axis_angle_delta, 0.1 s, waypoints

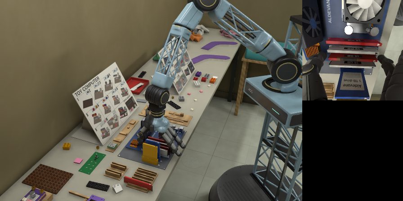R 678 -22 32, -1 0 -100, -76 65 1, 143, tips 0 -84 175, 30 124 157, 0 82 178, -30 123 158. Camera 1098 1171 1015, -27 -82 -50, -95 30 1

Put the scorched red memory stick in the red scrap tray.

position: 0.0 0.0 0.0; rotation: 0.92 0.38 -0.03 0.7; gripper: 13.8; thumb: 0.0 0.4 0.0; index: 0.0 0.0 0.0; middle: 0.0 -0.4 0.0; ring: 0.0 0.3 -0.2
